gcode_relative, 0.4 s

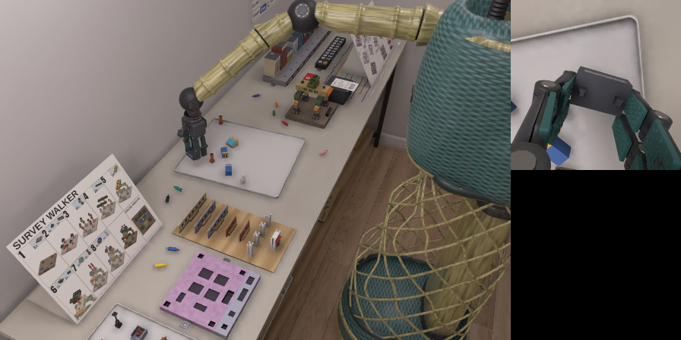R 930 27 70, 1 -1 -100, 86 -51 2, 51. Base. Camera 291 1290 1188, 23 -72 -66, -95 -30 1

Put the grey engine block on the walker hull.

G91 G1 X-46.3 Y-81.1 Z36.2 A-0.1 B0.1 C18.3 S41.5
